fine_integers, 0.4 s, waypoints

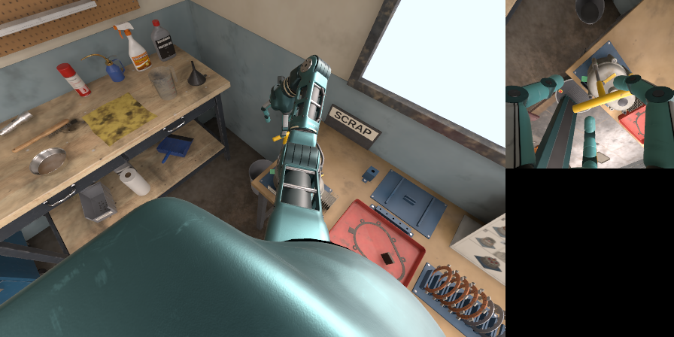R 526 366 318, 1 0 -100, 34 -94 0, 80, tips 0 -49 152, 40 23 153, -43 25 153. Base. Camera 76 50 889, 36 37 -86, 72 -69 0
52589,36646,31826,-30929,-5497,-140,7998,0,-4944,15199,3998,2309,15271,-4266,2463,15294,0,0,0

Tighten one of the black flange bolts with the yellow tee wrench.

52691,36402,31819,-30977,-5234,-58,7941,0,-4883,15250,4051,2400,15279,-4164,2362,15258,2,0,-4
